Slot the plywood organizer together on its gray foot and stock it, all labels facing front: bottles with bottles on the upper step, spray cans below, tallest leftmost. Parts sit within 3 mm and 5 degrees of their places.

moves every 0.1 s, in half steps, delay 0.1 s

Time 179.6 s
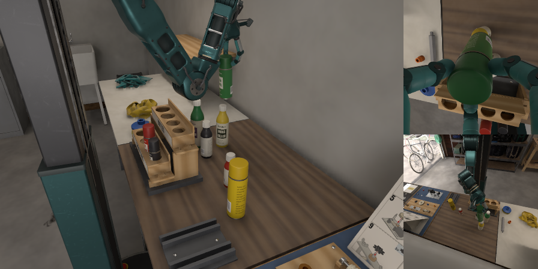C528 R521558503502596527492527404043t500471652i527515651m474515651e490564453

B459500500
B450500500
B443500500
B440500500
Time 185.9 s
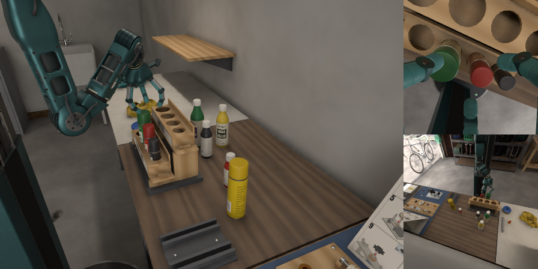C528 R453590475523597509536500407069t500457652i537521652m463521652e409576420

R553504450480444443500
R552502455476444444500
R552500457475446448500
R552498457472448453500m499500501
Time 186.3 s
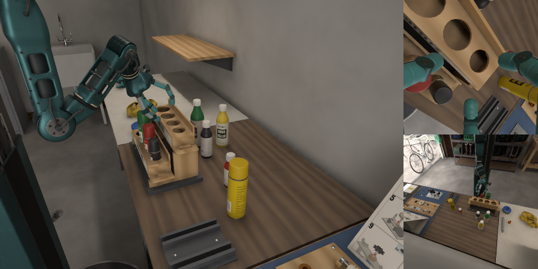C528 R467590463560579514566462435070t500456652i538522653m463522652e400576413

R550498457470450455500
R548500457467450458500
R546502458464450463500
R545504460462450465500
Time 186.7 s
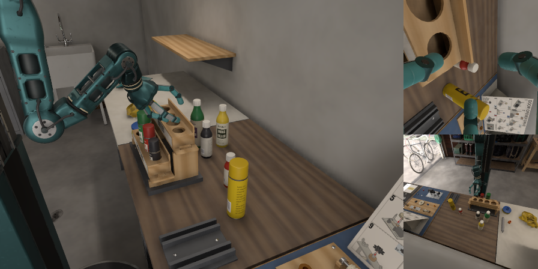C528 R477590454574563522567433469071t500456652i538522653m462522653e396576411

R543506461459450470500
R543506461456448474500
R547508462455446479500
R550508463455446481500
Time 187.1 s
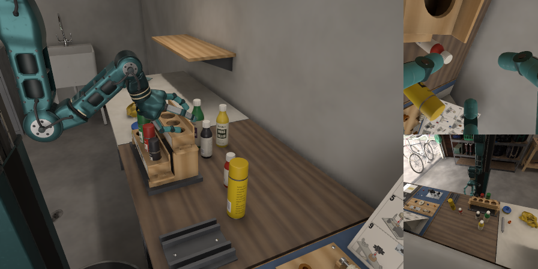C528 R487591446576556534553417517071t500456652i538522653m462522653e396576413

R549508461454444485500
R551506461451442490500
R551504459449440492500
R550502457450438494500
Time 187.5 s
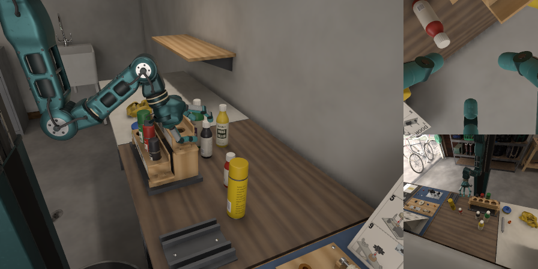C528 R499593436562564546522430568071t500456652i538522653m462522653e410576416

R548500455448436496500
R546498456447432499500
R544498454445430501500
R541498453444428503500
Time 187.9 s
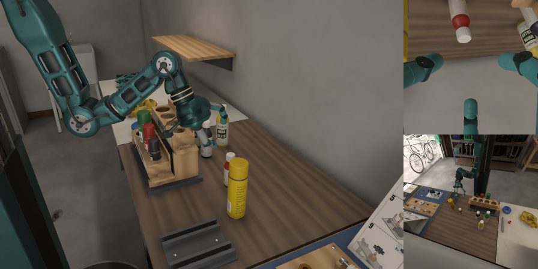C528 R507593428542579544485457589071t500456652i538522653m462522653e422575416

R541496453442424504500
R541496453440424504500
R541496453439426502500
R544498456441430502500
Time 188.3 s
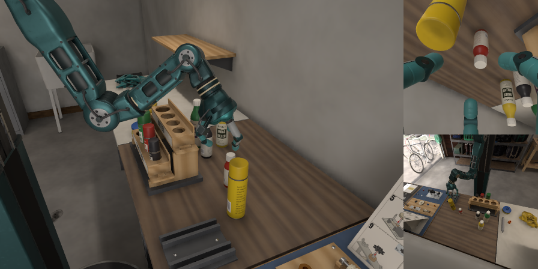C528 R517593415518597519431499573071t500456652i538522653m462522653e437570416

R541504463447442503500
R532516475462458502500
R520520488478474501500
R507512494489488498500
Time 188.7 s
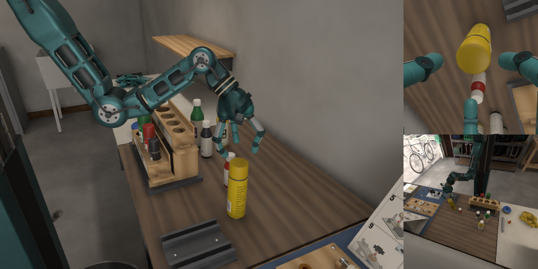C528 R524595409513599496412514545071t500456652i538522653m462522653e441568417

hold
hold
hold
hold
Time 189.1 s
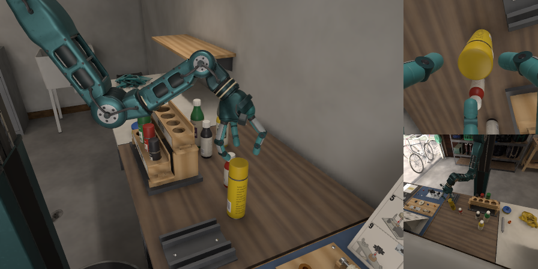C528 R525596408514599493411516542071t500456652i538522653m462522653e440568417

R500518502
R498538502
R498550500
R498552500
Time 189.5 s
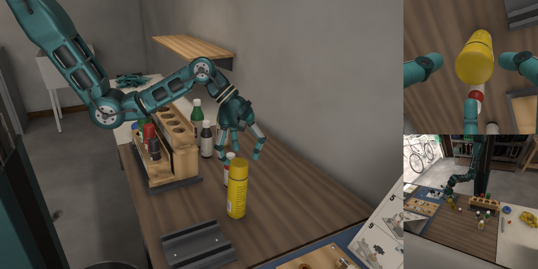C528 R525601408514599493411516542071t500456652i538522653m462522653e439569417

R500546500500502500500
R500534500
R500520500500500500500
hold
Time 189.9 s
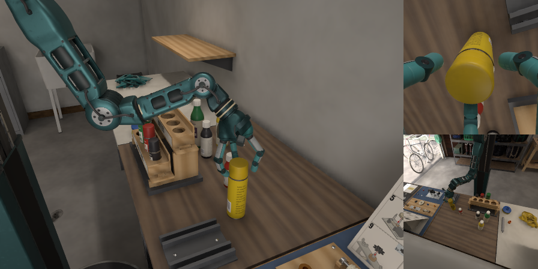C528 R524610408514599493411515543071t500456652i538522653m462522653e436570417

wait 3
Rt500502501i497498500m503498500
Rt500508501i492496500m508496500
Rt500512501i489494500m511494500
Rt500506500i496498500m504497500
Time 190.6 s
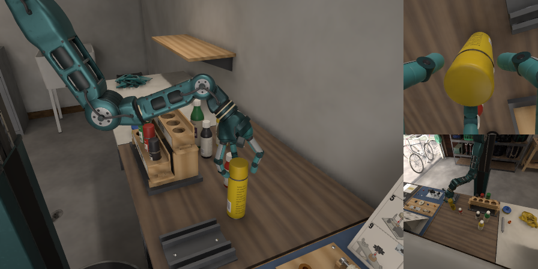C528 R524611408514599493411516543065t500459653i535520653m464521653e436570417

Rt500508498i490494497m510494497
Rt500515494i482489492m518489492
Rt500522491i473484487m527485487
Rt500523491i472484486m528484486
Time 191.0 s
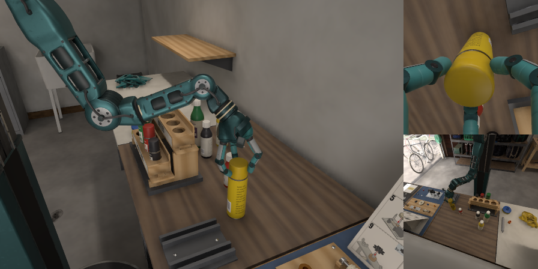C528 R524611408514599493411515543049t500467652i528516652m472516652e436570417

R500494500t500523491i472484486m528484486
R500472500
R502450502502506500500
R504450509513532503500
R506460517522558506500
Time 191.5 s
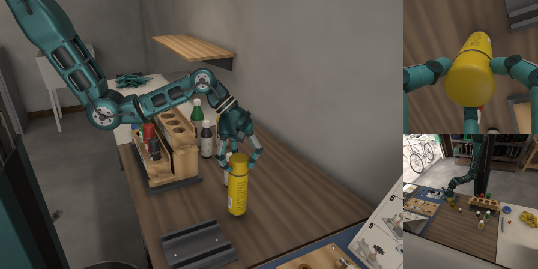C528 R524606408514599494412515544048t500467652i528516652m472516652e437570417

R512476526526572505500
R517488533529576500500
R520496537527578494500
R520500539527578490500
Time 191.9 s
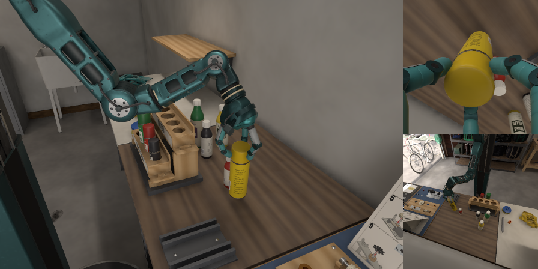C528 R527600414511599507444501583048t500467652i528516652m472516652e448564419

R519504543528578488500
R518510549530576488500
R514516556534574487500
R507520562538572486500
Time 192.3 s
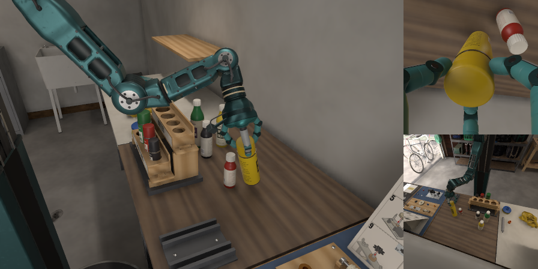C528 R531602424527595517499483599048t500467652i528516652m472516652e453561423

R500522567542572487500
R492520571545572491500
R486514570546570495500
R482506569549568498500
